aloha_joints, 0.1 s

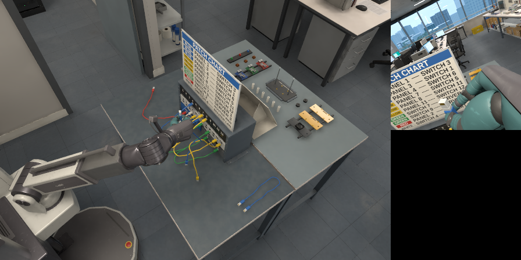R joints 53 121 156 58 -82 21, 574 -362 569, 54 70 -47, 79 -61 -1, 0, tips 17 43 122, 16 60 122, 7 33 71, -8 29 64, -17 31 56. Torso joints 704. Base. Camera 112 -854 1400, 44 40 -80, 67 -74 0
[0.933, 2.109, 0.156, 1.016, -1.432, 0.363, 0.00, 0.017, 0.043, 0.122, 0.016, 0.060, 0.122, 0.007, 0.033, 0.071, -0.008, 0.029, 0.064, -0.017, 0.031, 0.056, 0.704, 0.000, 0.000, 0.000]

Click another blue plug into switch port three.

[0.934, 2.109, 0.156, 1.016, -1.433, 0.363, 0.00, 0.022, 0.072, 0.105, 0.022, 0.030, 0.109, 0.007, 0.032, 0.070, -0.008, 0.029, 0.062, -0.016, 0.030, 0.058, 0.704, 0.000, 0.000, 0.000]
